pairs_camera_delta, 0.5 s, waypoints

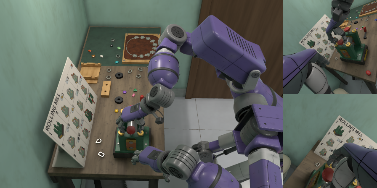R -40 141 1054, -3 67 74, -100 -7 2, 49, tips 15 15 124, 24 78 125, 6 79 125, -10 41 65. L 39 247 885, 1 67 74, 75 49 -45, 96, tips 15 12 123, 21 -106 124, 4 -106 125, -13 -107 122. Base. Camera 1095, -1 -67 -74

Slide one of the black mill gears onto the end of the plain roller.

R: position x=-11 y=-74 z=+13 rotation rx=+0.0 ry=+1.5 rz=+1.8 grip=+7 thumb thumb_x=+0 thumb_y=-3 thumb_z=+0 index index_x=+0 index_y=+4 index_z=+0 middle middle_x=+0 middle_y=+3 middle_z=+0 ring ring_x=+0 ring_y=+0 ring_z=+1 | L: position x=+0 y=+0 z=+0 | base forward=+0 left=+0 turn_left=+0.0
